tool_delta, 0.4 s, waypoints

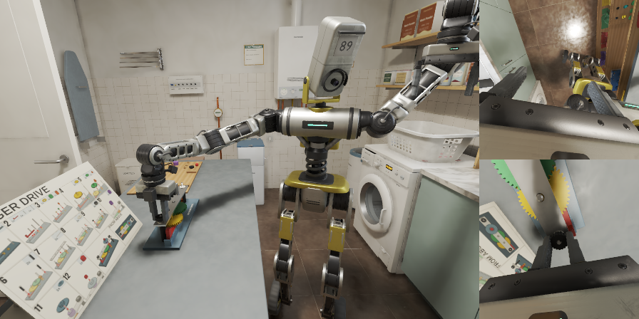R -267 401 647, 0 100 0, 98 0 -21, 26. L 562 42 674, 0 100 0, -92 0 40, 110. Base. Camera 507, -1 32 95, 100 3 0

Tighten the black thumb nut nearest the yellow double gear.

R500500500500500500515 L500500500 B500500500
